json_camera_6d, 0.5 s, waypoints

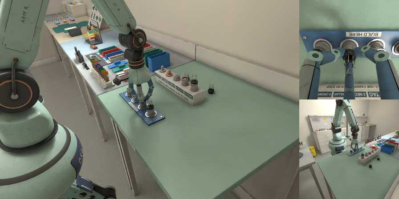R -29 -2 836, 12 83 54, 0 -55 84, 19, tips 0 -17 145, 16 9 145, -15 9 145. Base. Camera 497, -11 -83 -54
{"arm": {"position": [-0.029, -0.002, 0.836], "rotation": [-0.993, 0.097, 0.067, 0.002, -0.548, 0.836], "gripper": 0.019, "thumb": [0.000, -0.017, 0.145], "index": [0.016, 0.009, 0.145], "middle": [-0.015, 0.009, 0.145]}, "base": [0.000, 0.000, 0.000]}

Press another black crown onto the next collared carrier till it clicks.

{"arm": {"position": [-0.027, 0.014, 0.846], "rotation": [-0.993, 0.096, 0.066, 0.003, -0.548, 0.836], "gripper": 0.026, "thumb": [0.000, 0.014, 0.123], "index": [-0.021, -0.012, 0.112], "middle": [0.022, -0.014, 0.111]}, "base": [0.000, 0.000, 0.000]}
